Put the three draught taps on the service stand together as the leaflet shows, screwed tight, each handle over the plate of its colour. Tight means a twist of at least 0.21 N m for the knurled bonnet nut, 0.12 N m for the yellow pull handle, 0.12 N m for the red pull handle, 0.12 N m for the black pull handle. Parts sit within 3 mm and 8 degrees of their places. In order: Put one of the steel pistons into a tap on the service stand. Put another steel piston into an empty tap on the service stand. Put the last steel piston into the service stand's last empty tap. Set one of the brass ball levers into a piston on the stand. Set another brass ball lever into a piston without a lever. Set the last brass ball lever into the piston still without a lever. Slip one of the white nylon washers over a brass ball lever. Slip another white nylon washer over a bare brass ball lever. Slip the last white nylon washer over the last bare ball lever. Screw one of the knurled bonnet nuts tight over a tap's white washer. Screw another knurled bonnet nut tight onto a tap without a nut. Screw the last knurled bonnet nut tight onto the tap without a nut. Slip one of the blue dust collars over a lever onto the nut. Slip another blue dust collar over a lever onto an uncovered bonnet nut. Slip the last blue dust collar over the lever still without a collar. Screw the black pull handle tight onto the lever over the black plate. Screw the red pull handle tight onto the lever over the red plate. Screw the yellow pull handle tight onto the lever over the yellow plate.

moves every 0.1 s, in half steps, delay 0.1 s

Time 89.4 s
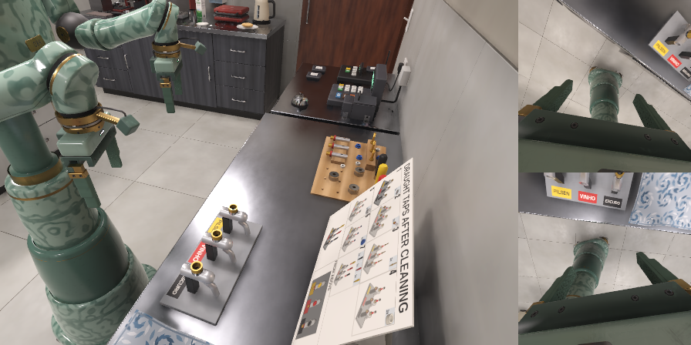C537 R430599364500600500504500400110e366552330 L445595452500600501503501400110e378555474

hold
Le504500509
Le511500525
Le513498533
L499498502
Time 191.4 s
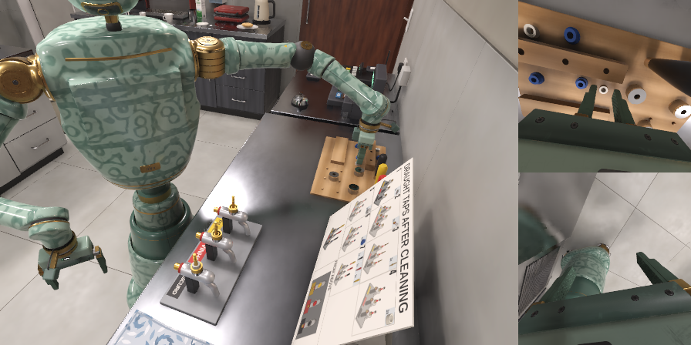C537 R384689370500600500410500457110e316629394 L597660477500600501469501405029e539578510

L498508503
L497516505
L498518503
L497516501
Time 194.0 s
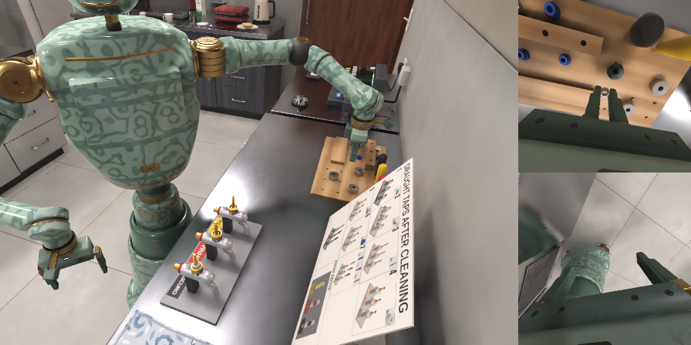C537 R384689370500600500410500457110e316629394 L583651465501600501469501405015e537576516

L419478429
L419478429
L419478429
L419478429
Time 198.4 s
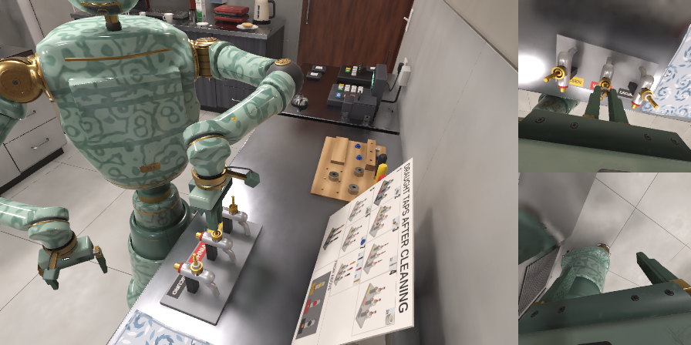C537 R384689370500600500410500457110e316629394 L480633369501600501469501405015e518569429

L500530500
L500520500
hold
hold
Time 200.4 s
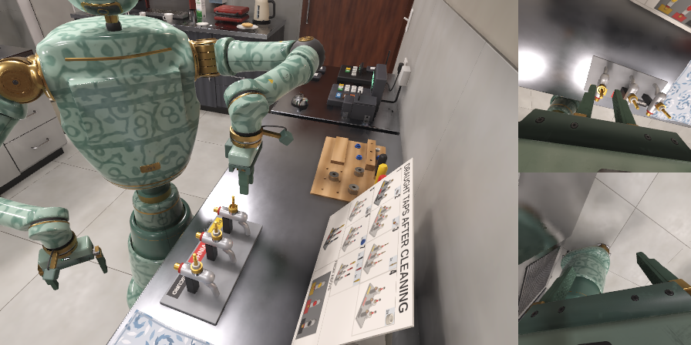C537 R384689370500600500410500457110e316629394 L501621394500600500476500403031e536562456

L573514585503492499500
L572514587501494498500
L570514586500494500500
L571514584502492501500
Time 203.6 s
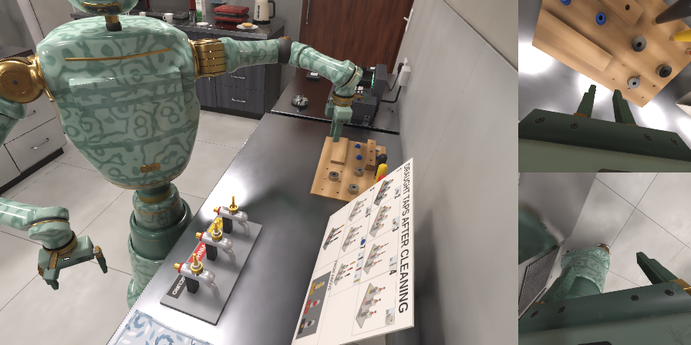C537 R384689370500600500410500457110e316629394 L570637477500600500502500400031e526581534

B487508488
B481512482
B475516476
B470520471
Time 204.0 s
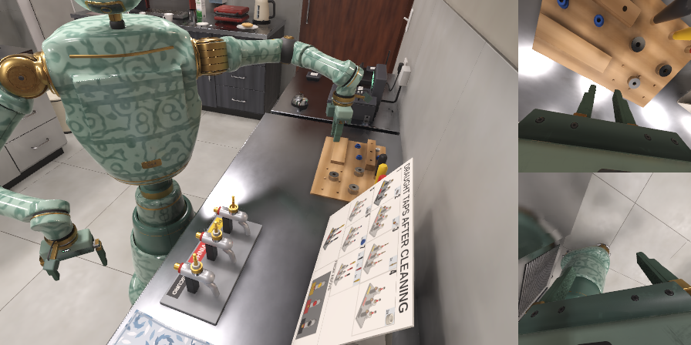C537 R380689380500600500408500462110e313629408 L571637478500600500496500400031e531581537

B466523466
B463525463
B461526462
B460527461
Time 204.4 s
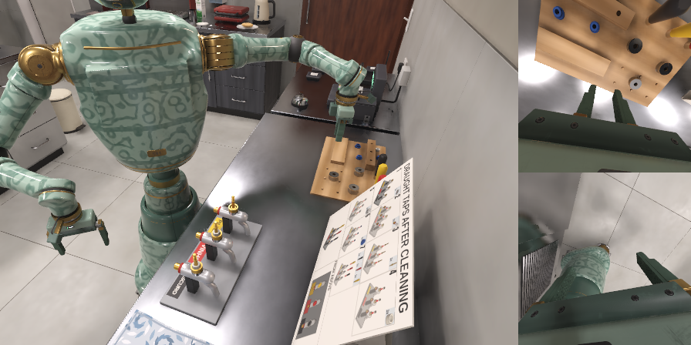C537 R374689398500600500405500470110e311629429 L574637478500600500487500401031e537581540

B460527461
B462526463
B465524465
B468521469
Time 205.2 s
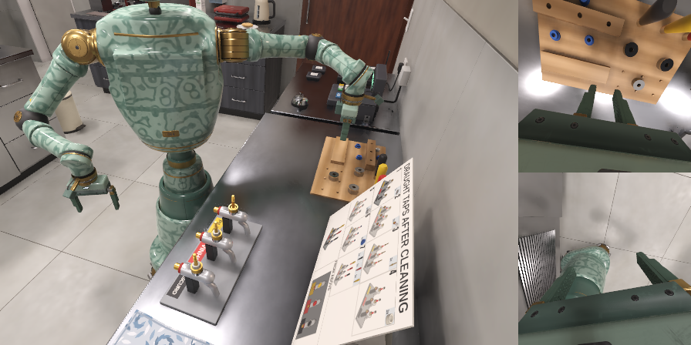C537 R368689438500600499401500488110e312629483 L579637479500600500469500405031e556581547

hold
hold
R498500499
hold
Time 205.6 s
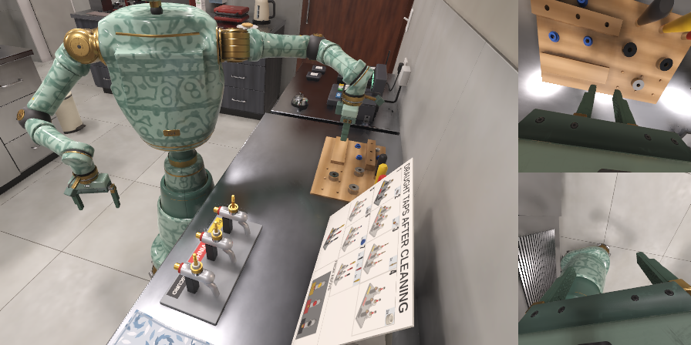C537 R368689439500600500401500489110e312629485 L579637479500600500469500405031e557581547

hold
hold
hold
L514504508500500500503
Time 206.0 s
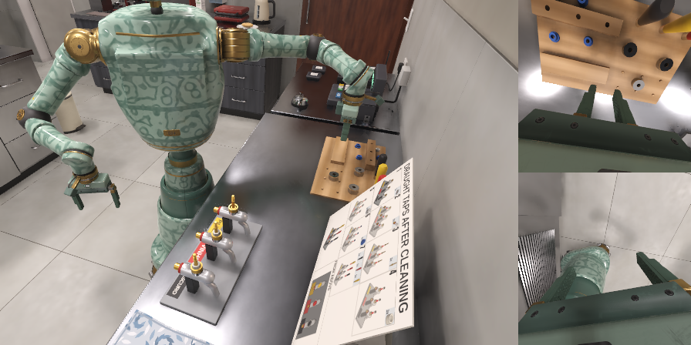C537 R368689439500600500401500489110e312629485 L579637479500600500469500405031e557581547

L530510516499500497500
L553518525499500497497
L571522533498500496500
L584526538499500495500e496516502
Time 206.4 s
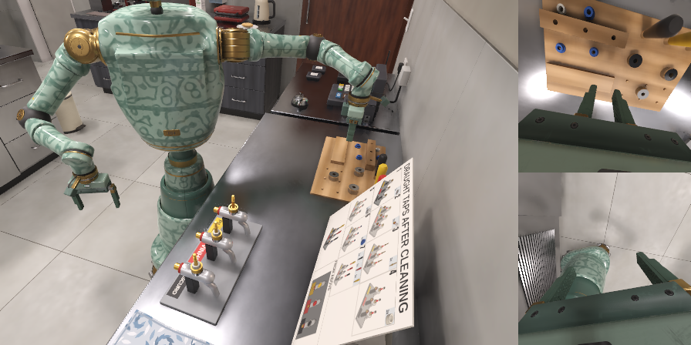C537 R368689439500600500401500489110e312629484 L590641484502600499468500405029e556581548

L587528542499500495500
L588528541499500495500
L588528541499500495500
L588530541497500493500e506506478
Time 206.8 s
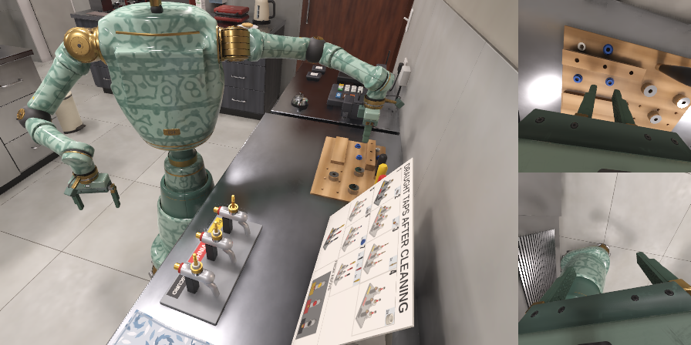C537 R368689439500600500401500489110e312628485 L608647493504600499469500405029e557583546

L582534537497500493500e509506468
L569542532499500495500e508500463
L554544523499500495500
L532538512500500496500
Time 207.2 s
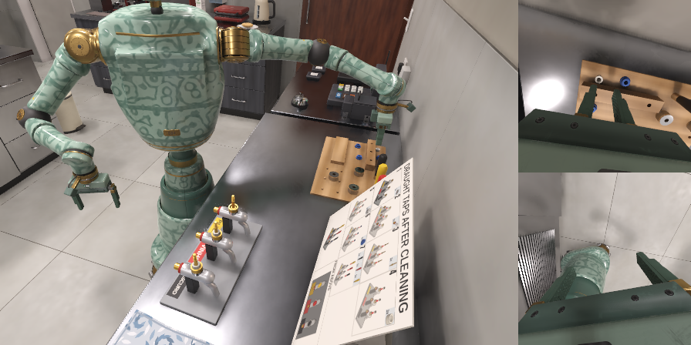C537 R368689439500600499401500489110e312628485 L622656500506600497468500405029e559583538

L515526506500500496500
L504514500
hold
hold
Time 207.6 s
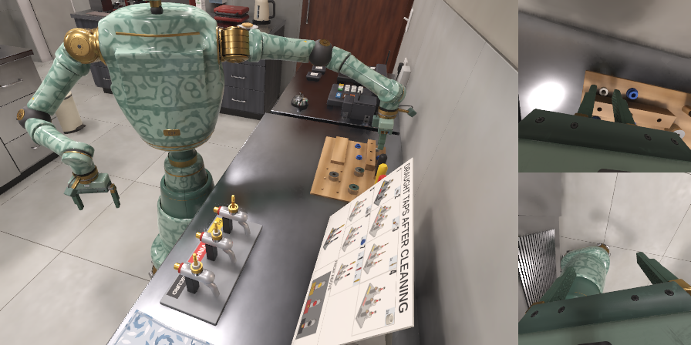C537 R368689439500600500401500489110e312629485 L624660501508600498469500405029e560583535

hold
L497510501
L497518501501500503500
L497520501
L500516500e503490483
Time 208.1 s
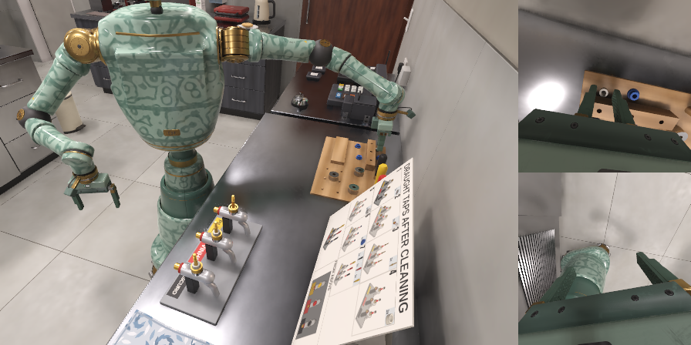C537 R368689439500600500401500489110e312629485 L624663500507600498468500405029e560582533

Le502492489
hold
L500500500
L500500500500500500483
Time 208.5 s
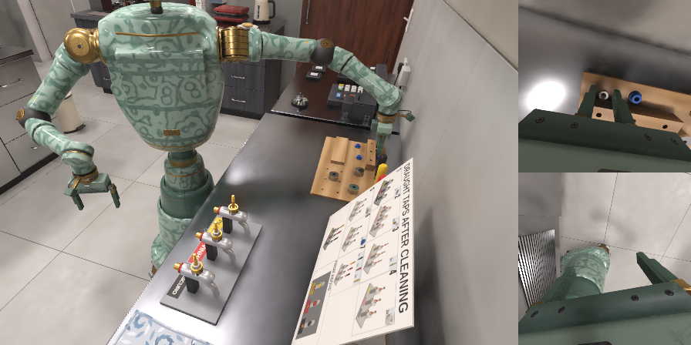C537 R368689439500600500401500489110e312628485 L624665501507600498469500405029e560581531

hold
hold
hold
hold
L498490499500500500496
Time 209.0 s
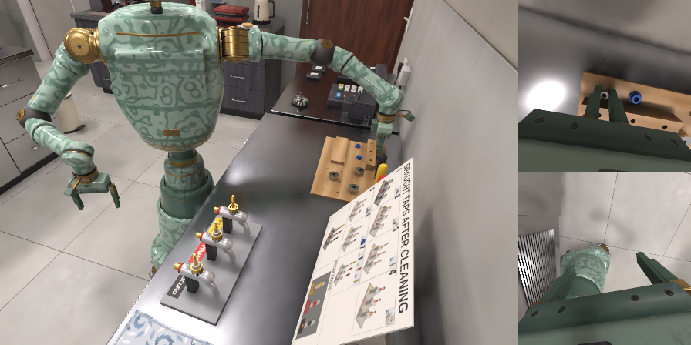C537 R368689439500600500401500489110e312628485 L624665501507600498469500405015e560581531

L500480500
L499476502
L499478502e499496513
Le500494504
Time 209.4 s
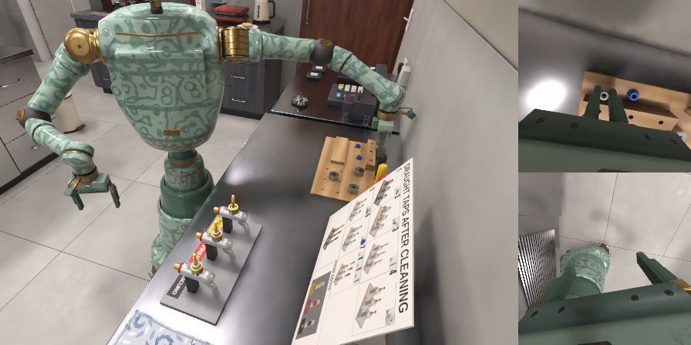C537 R368689439500600500401500489110e312629485 L624661500507600498469500405015e560581534

hold
hold
hold
hold
hold
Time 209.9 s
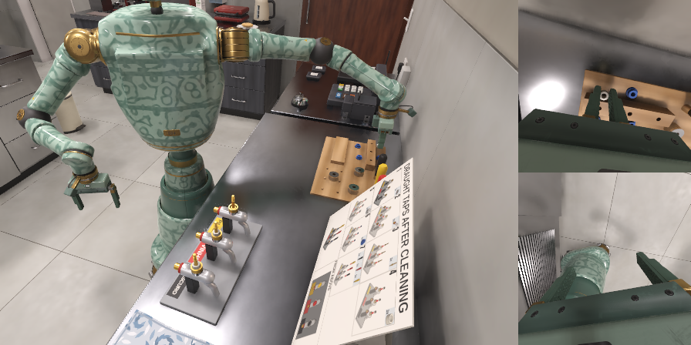C537 R368689439500600500401500489110e312629485 L624660501507600498469500405015e560581534

L496480500
L487458495
L465442484
L443432471
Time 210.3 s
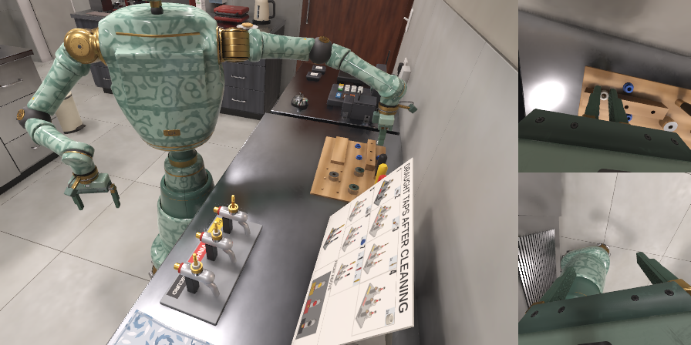C537 R368689439500600500401500489110e312629484 L620652499507600498469500405015e559581540

L424438459
L410454451
L402464449
L401468448e497498510
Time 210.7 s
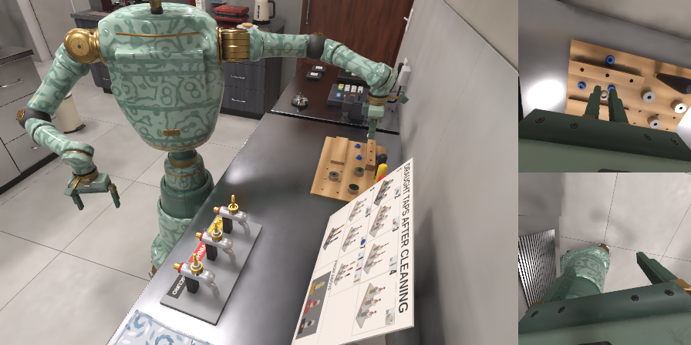C537 R368689439500600500401500489110e312629484 L603641489509600498469501405015e556580548

L402468449
L401468448
L401470448500500504500
L401470448e507492476
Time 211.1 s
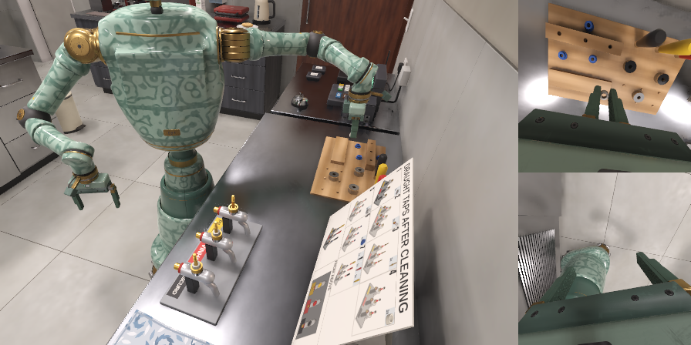C537 R368689439500600500401500489110e312628485 L583635478508600498469500405015e557578548

L401470448e511496469
L401468448
L401468448
L399468447
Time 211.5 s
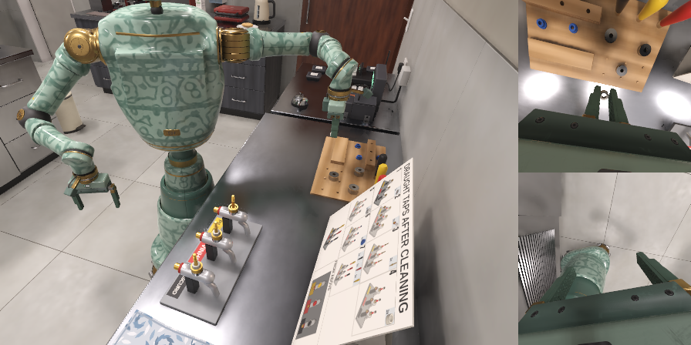C537 R368689439500600500401500489110e312629485 L563628467508600497469500405015e559576540

L401468448
L401468448
L401468448
L402468449
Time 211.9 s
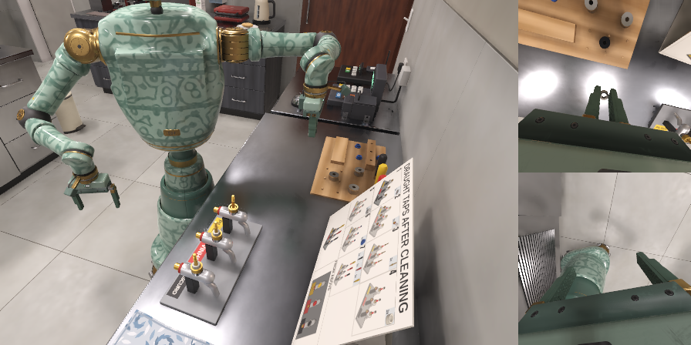C537 R368689439500600500401500489110e312629485 L542621455508600497469500405015e561573524

L409470453
L421474457
L441480470
L462486482e493486461
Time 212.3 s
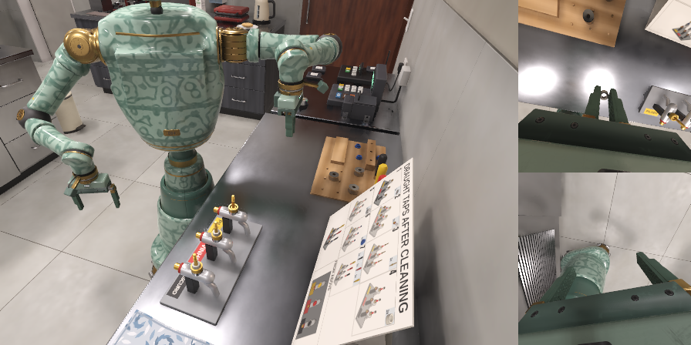C537 R368689439500600500401500489110e312629485 L527616447508600498469500405015e560572510

L482494491500500500500e495488481
hold
hold
hold
hold
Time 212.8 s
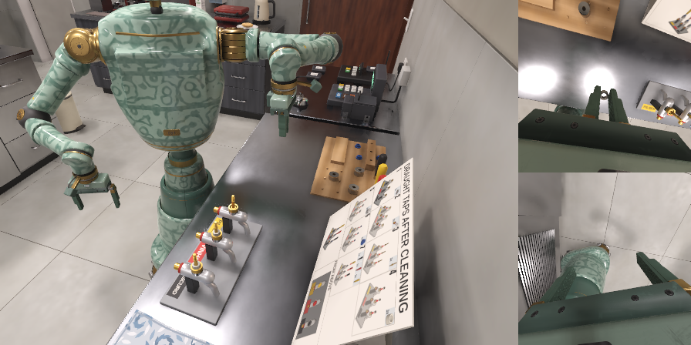C537 R368689439500600500401500489110e312628485 L523615445507600498469500405015e559570505

hold
hold
L501498503
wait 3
B501500500
B504498502
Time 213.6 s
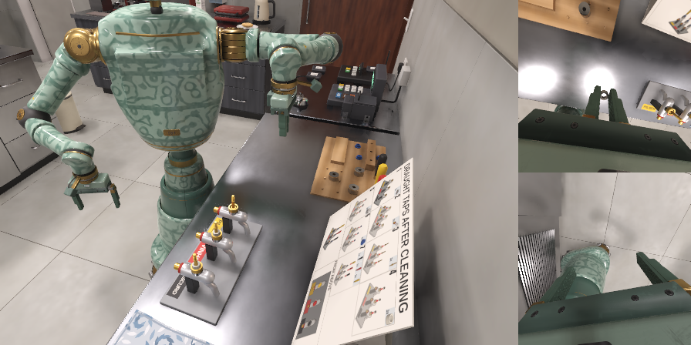C537 R368689439500600500401500489110e312628484 L523615445507600498469500405015e559570505

B509496504
B513493506
B517491508
B522489510
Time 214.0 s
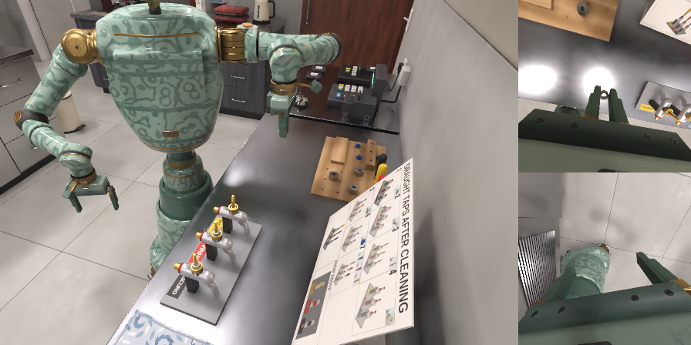C537 R368689435500600499401500488110e311628480 L523615443507600497470500405015e558570503

B525488511
B528487512
B530486513
B531485514
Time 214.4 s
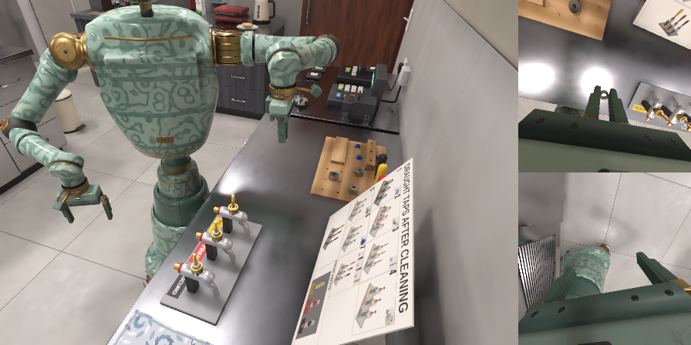C537 R367689422500600499401500485110e309628466 L522615435508600498473500404015e555570497

B531484514
B531485514
B530486513
B528486512
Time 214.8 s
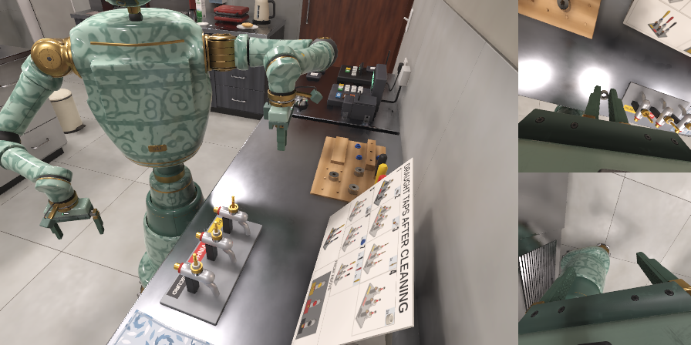C537 R366689404500600500402500480110e306628443 L520615424508600498477500403015e551570486

B526487511
B522489510
B518491508
B514493507
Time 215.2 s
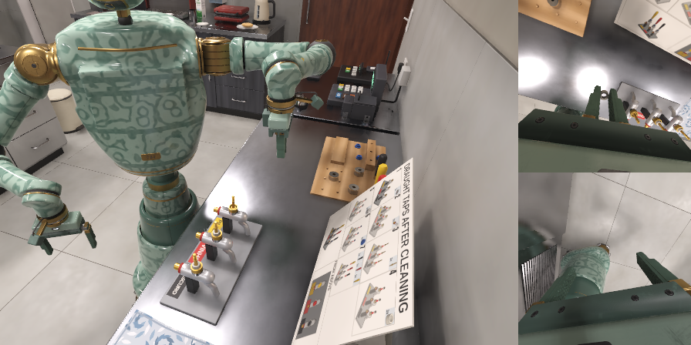C537 R366689392500600500403500477110e305628429 L520615416508600499480500402015e548570480

B510496505
B505498502
hold
hold
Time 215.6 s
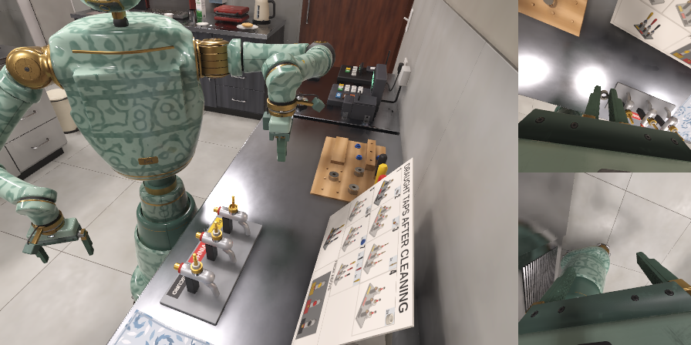C537 R367689387500600500403500476110e305628426 L520615414508600499481500402015e548570478

hold
hold
L486502489500504500500
L468504476500510500500
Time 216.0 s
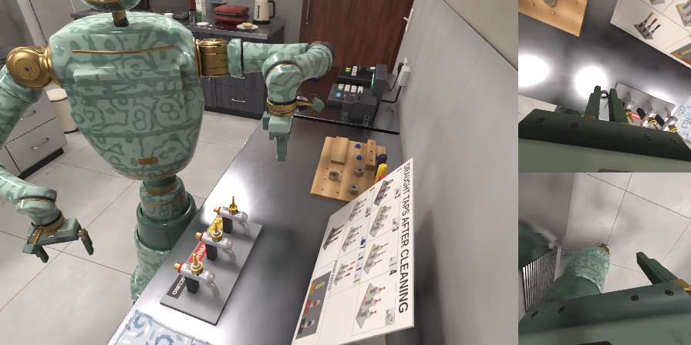C537 R367689388500600500403500476110e305628426 L520615414508600499481500402015e548570477

L447508457500516500500
L431510440500520500500
L419512433500524500500
L416514434499524502500
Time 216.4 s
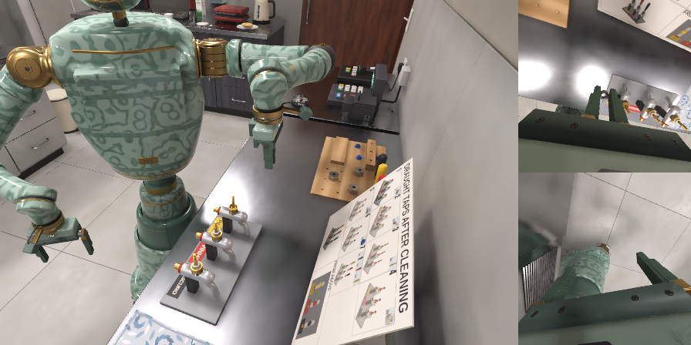C537 R367689388500600499403500476110e305628426 L510617405508600498471501404015e545569466

L423516438497522501500
L436518448497520501500
L458520465499514502500
L478522482499506502500
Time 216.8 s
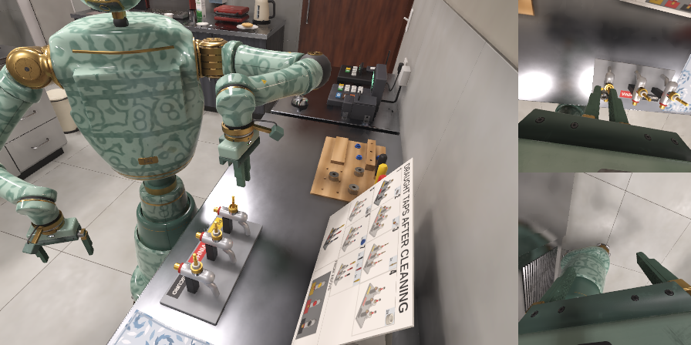C537 R367689388500600500403500476110e305628426 L494620392507600497456501410015e538569447

L492516493
L497506501
hold
hold
